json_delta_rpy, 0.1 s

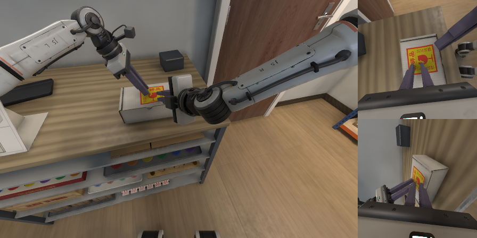R 540 64 933, 71 52 -48, -50 -11 -86, 10. L 607 137 910, 11 -40 -91, -98 -20 -3, 21. Base. Head 0 49. Camera 147 0 1251, 66 0 -75, 0 -100 0

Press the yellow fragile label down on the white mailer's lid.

{"right": {"position": {"x": -6.4, "y": -4.4, "z": 11.0}, "grip": 0.29}, "left": {"position": {"x": 0.0, "y": -1.5, "z": 4.5}}}
